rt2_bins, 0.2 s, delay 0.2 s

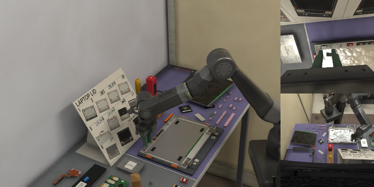R 71 624 54, 0 1 -100, 86 -51 0, 24. Base. Camera -1283 527 1142, 85 7 -52, 4 -100 -7

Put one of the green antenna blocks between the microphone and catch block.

0 157 94 128 134 125 130 150 128 128 128
